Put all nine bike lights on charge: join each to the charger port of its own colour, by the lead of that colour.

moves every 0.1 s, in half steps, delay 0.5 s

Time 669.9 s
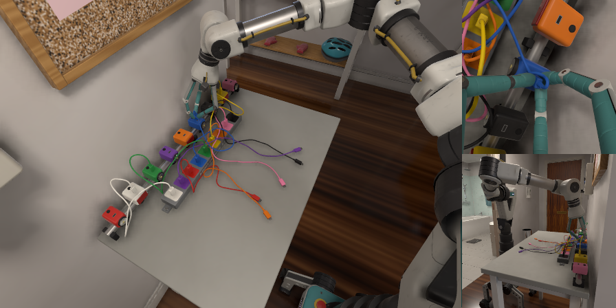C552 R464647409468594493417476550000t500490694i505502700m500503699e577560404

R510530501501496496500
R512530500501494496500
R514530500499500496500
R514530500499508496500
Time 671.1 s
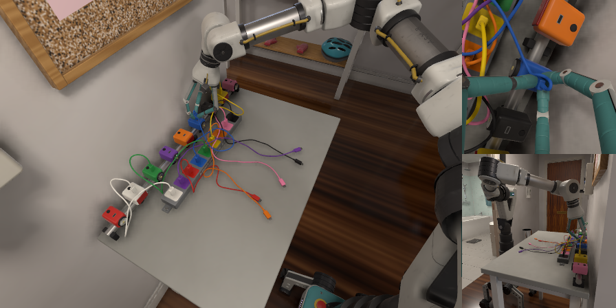C552 R464648409468594494418475552000t500493692i506503701m501505699e577560404

R512528500
R514524500
R516524500501498494500
R518524497501494494500
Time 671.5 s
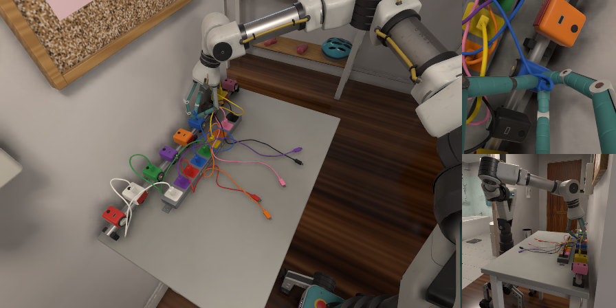C552 R464648409468594493418476551001t500493692i506503701m502506698e577560404

R518524497501496494500
R518528495499504496500i444468457
R518530495499508496500
R516532498499504494500
R516532498499498494500
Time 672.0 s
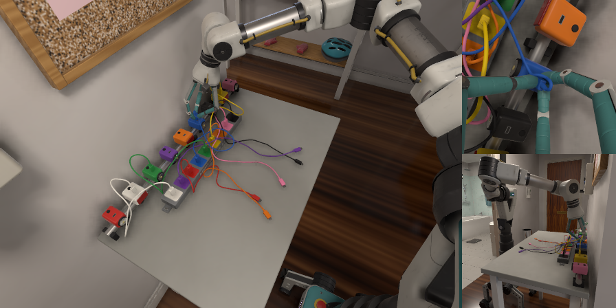C552 R465648409468594493418476551001t500493692i506504701m502506698e578560404

hold
hold
hold
R516530498499506492500
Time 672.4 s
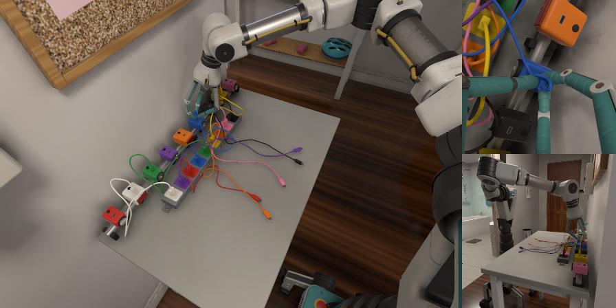C552 R465648409467594494419475552001t500494692i507504701m502507698e579560404

R516530498499514492500
R516532496499520492500
R516532496499522492500e494500499
R516534496497520492500m546465462e494500499
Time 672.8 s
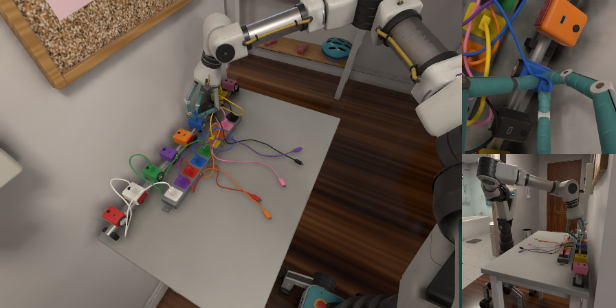C552 R465648409467594494418475552001t500494692i507504701m502507698e579560404

R516534496499516494500
R514534496499506494500
R514534498499496494500
hold
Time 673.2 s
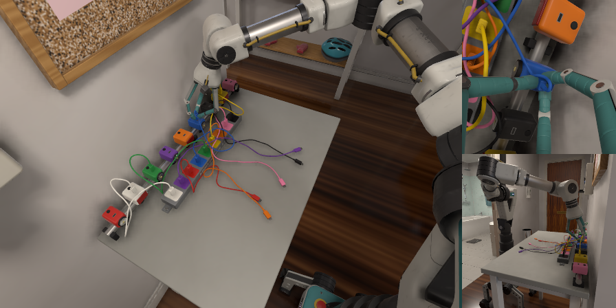C552 R465648409467594496423475558002t500494692i507504701m503507698e579560404

hold
R514534498
hold
hold
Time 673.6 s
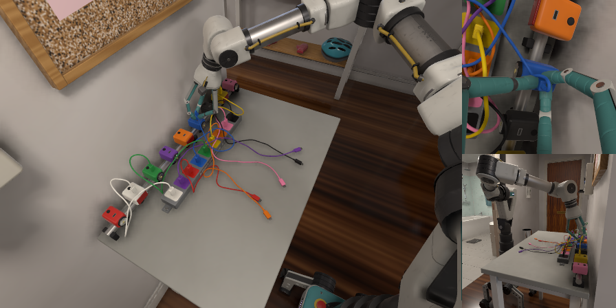C552 R465648409467594499427475564002t500494692i508504701m504507698e579559404

R514536498499492492500
R514540498499486492500
R514542498499482492500
R514542498499484492500
R514542498499494492500
R514542498499502492500t500525490
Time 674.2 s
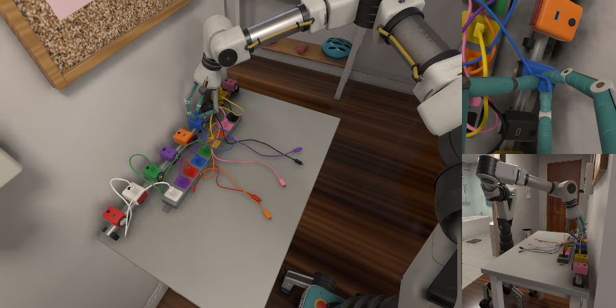C552 R465648409467594498426475562002t500494692i508504701m504507698e579559404

R516540498499506494500
hold
hold
hold
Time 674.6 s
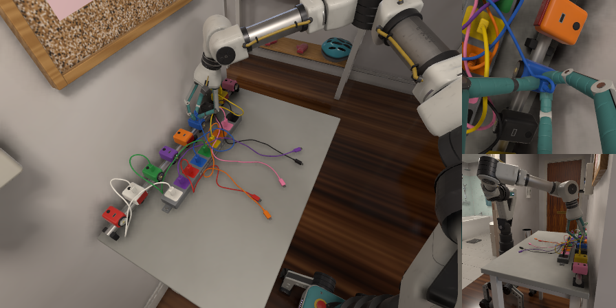C552 R465649409468594495421476556002t500496691i508505701m504508698e578560404

R514532498499502492500
R512528496499504492500
R512524496499512492500
R511522494499520492500
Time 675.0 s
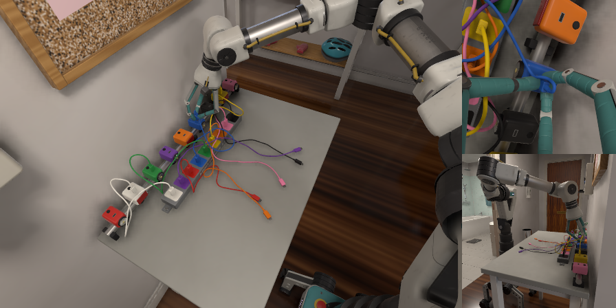C552 R465649409467594496422475558003t500496691i508505702m504509698e579560404

R511522494499526494500e492496499
R511524492499528494500e493494497
R511524492499524494500
R511524492499518494500t500526489
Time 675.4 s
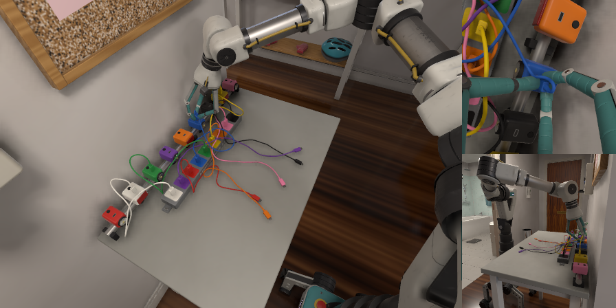C552 R465649409468595497423476559003t500496691i508505702m505508698e578560404

hold
hold
hold
hold
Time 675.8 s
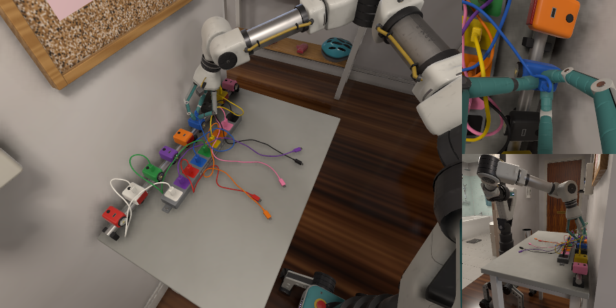C552 R466649409468595501433477570004t500495692i509504702m506508697e578558404

R509524493497512496500
R509524491497524496500
R509524491499532496500e492510501
R507524491499534496500
R507524491499528496500e490524501
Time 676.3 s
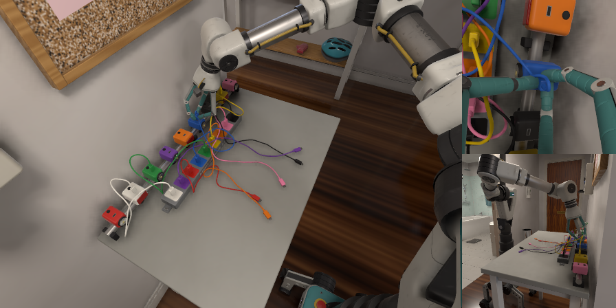C552 R466649409469595503437477574004t500495692i510503701m507508697e578558403

R507522493499520496500
hold
hold
hold
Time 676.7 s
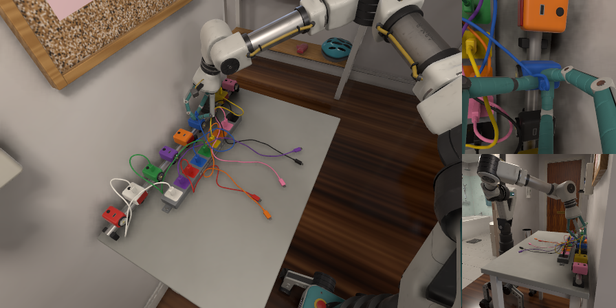C552 R466649408469595506447477582005t500495692i510502701m508508697e578557403

hold
R506522497
R506522501
R507524503499498496500
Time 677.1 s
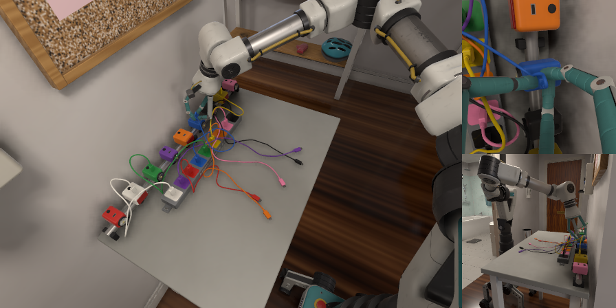C552 R466649408470595510457477587007t500494692i511501701m510508697e577559404

R507526505499496496500
R507526503499494496500m537465465
R508528503499494496500
hold
R508526501
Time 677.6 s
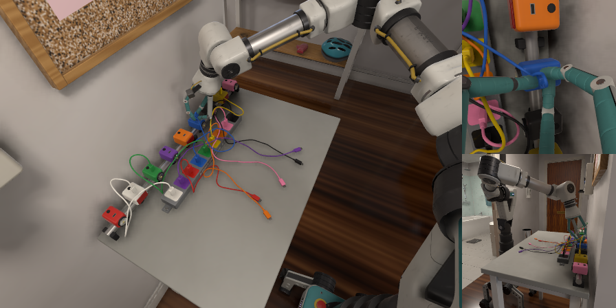C552 R466649409470595510457477587008t500494692i512500701m511507696e577559404

hold
hold
hold
R508524503494494499500
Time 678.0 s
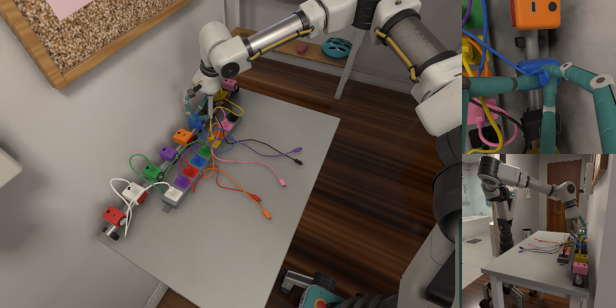C552 R466650409470595509455478586011t500493692i513499701m514507695e577560404

R511524504486490502500
R511526506483488507500
R513526508481488509500
R513526508481486509500
R513526508481486509500
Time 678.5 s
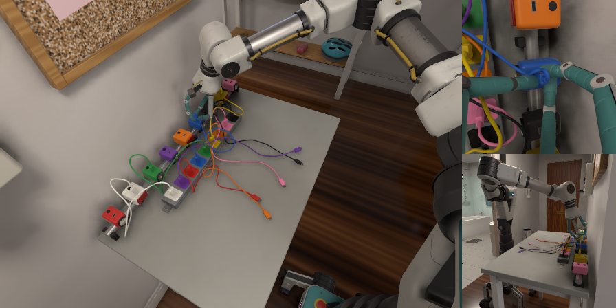C552 R466650409469595508454478586012t500493693i514498701m515507695e578560404

hold
hold
hold
R510524501499498496500
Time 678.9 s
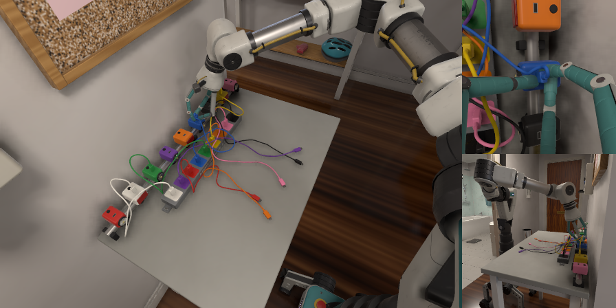C552 R466650409464593497450483585012t500493693i514499701m515507695e582563405

hold
hold
R508522499507490491500
R506518497514482486500
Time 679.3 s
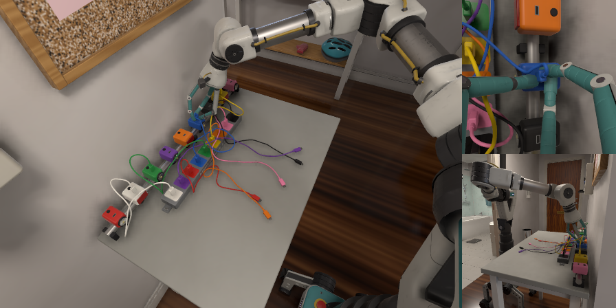C552 R466650410460591489447487584012t500493693i514499701m515507695e585566406

R503516495520476483500
R503516495520474483500
R503514495518474483500e456486490
R503514495516476484500
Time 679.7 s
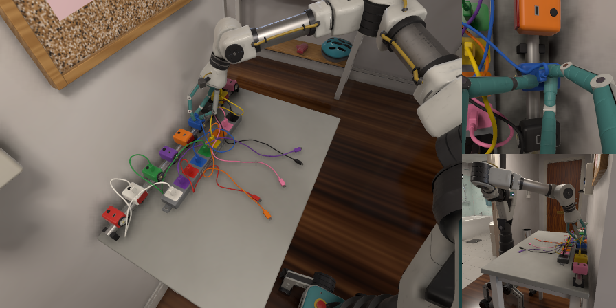C552 R466650410459591488447487584012t500493693i514499701m515507695e585566406

R505516495510482486500
hold
hold
hold
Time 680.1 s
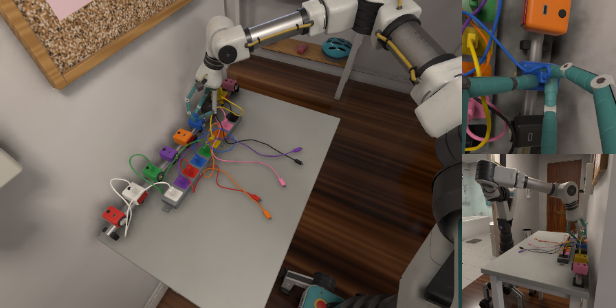C552 R466650410467594493437483576012t500493693i513500701m515508695e581564405

R510514497
R508510497
R506506497
R506502497
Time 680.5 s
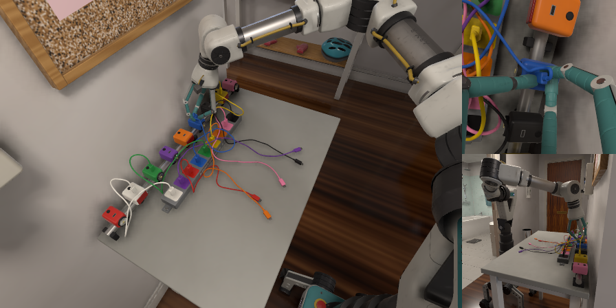C552 R465650409472596496430482569012t500492693i513500701m515509695e576561404

R506500497t500529486i439471457
R508496497
R510490497
R511484494
R513478494
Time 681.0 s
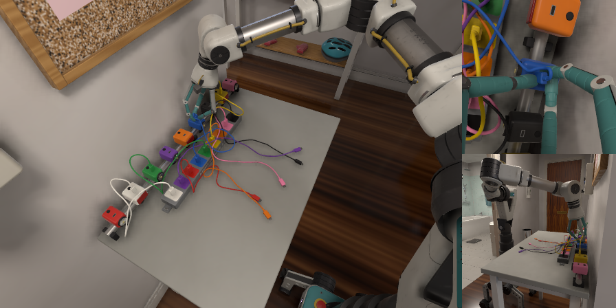C552 R465650409472596496430482569012t500492693i512500701m515509695e576561404

R517474491
R517474491
hold
hold
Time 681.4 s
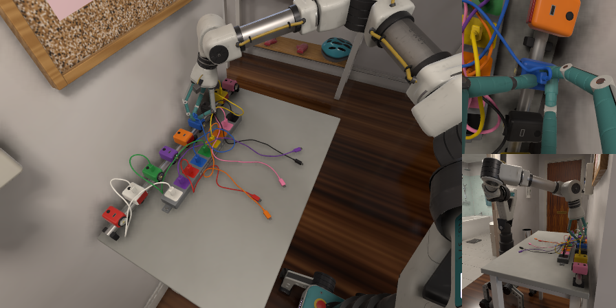C552 R465649410473596496430483569012t500492693i512500702m515509695e576561404

Rt500508499i468500483m510482489
Rt500503503i480505495m497490503
Rt500504502m498490501
Rt500505499i477503488m500488496
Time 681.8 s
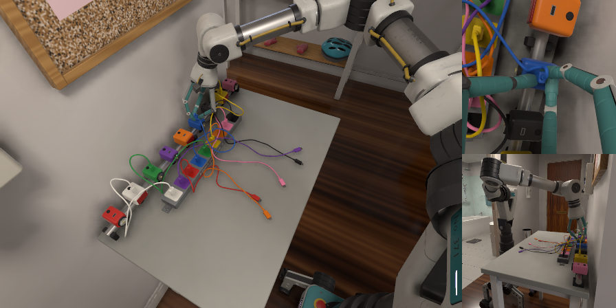C552 R465649409473596496430483569013t500492694i513500702m515509695e577560404

Rt500506498i476502486m501487494
Ri483498487m501494495
R501490496500498500500t500499501i490502493m493499501
R503482495502496500500t500479510i515515508m470513515
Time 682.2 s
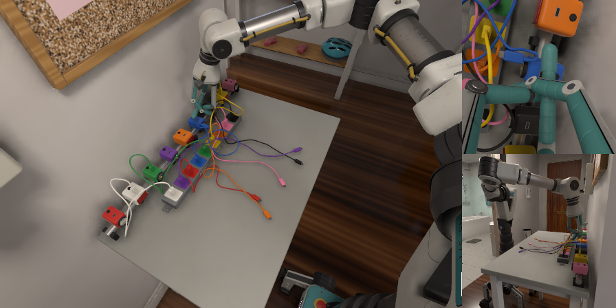C552 R467646409474596496429483568054t500519683i478471681m543487676e578560404

R503478495506488501500t500460515i540529517m449524523
R503482495508478503500t500459515i542531517m447525521
R503486495512468502500t500472508i527524509m464516511
R503488495514462502500i507518503m482502503
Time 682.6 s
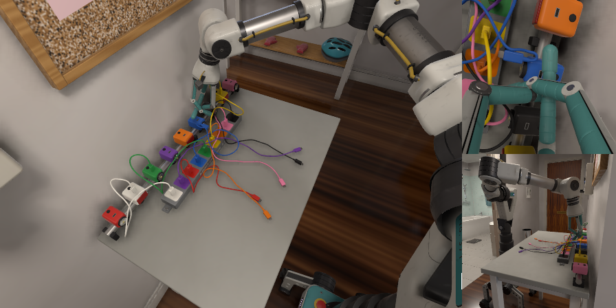C552 R467646409474596496429483568054t500520684i478472682m543488676e577560404

R503488493514458502500
R503488493514458502500
R503488493516456502500e506498499
R501488494516456502500e504496499
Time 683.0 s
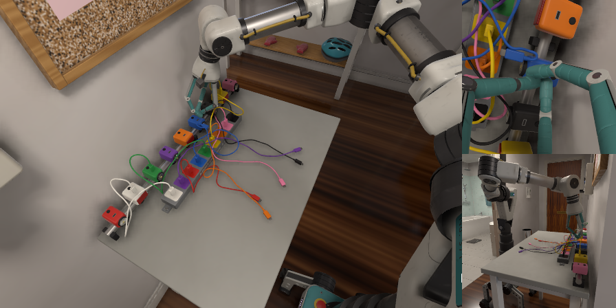C552 R468644409473596497425481563013t500486698i514494697m497510697e578559404

R501488494516456502500e504496499
R503490493516458502500
R503492493516458502500
R503492493516458502500
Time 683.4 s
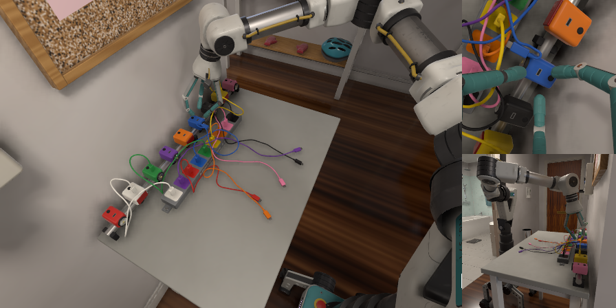C552 R468642408473596498413476542035t500476700i521512700m479512700e579560404

R501490494516458502500
R503490493516458502500
R503490493518458501500
R503490493518458499500e502498500
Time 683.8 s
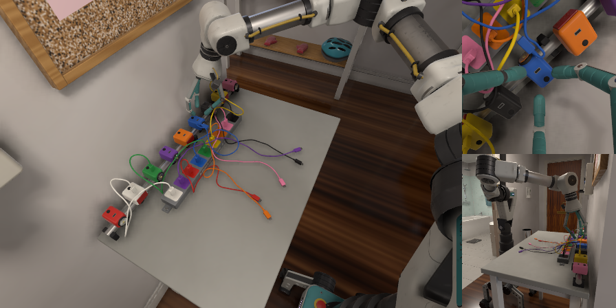C552 R468641408472596500405472516035t500476700i521512700m479512700e580559404

R503492492518458499500e500498500
R501492492516456500500e504496499
R501490494516456500500
R503490493518458499500
